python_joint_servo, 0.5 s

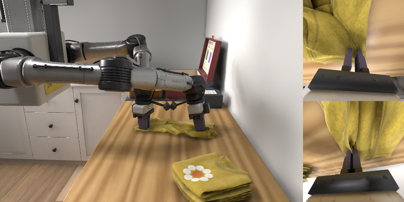R joints 90 10 -108 54 89 -71 -119, 703 -95 38, 20 -9 -98, 26 96 -4, 3. L joints 97 6 -115 94 96 -65 63, 473 -46 18, 1 0 -100, -37 -93 0, 12. Torso joints 333. Base. Camera 575 -971 427, -7 95 -31, 100 7 -1
right.servo_j([1.571, 0.175, -1.882, 0.939, 1.545, -1.242, -2.077])
right.gripper.move(0.003)
left.servo_j([1.693, 0.110, -2.009, 1.640, 1.667, -1.142, 1.108])
left.gripper.move(0.012)
torso.move(0.333)
base.move(0.000, 0.000, 0.000)

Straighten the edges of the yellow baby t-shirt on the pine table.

right.servo_j([1.571, 0.176, -1.882, 0.940, 1.545, -1.242, -2.074])
right.gripper.move(0.000)
left.servo_j([1.697, 0.127, -2.013, 1.700, 1.648, -1.134, 1.135])
